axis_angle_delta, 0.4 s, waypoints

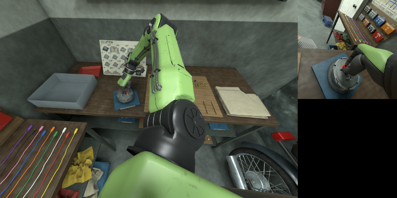R 425 -448 104, 2 1 -100, 34 94 2, 3, tips 15 34 125, 15 61 126, 6 44 67, -10 41 59. Base. Head -66 52. Camera 80 -69 636, 25 -56 -79, -91 -41 0

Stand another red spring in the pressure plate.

position: 0.0 -0.1 -0.9; rotation: 0.56 -0.71 -0.43 0.1; gripper: 0.0; thumb: 0.1 0.9 -0.2; index: 0.1 -0.9 -0.2; middle: 0.0 0.0 0.0; ring: 0.0 0.0 0.0
base: 0.0 0.0 0.1
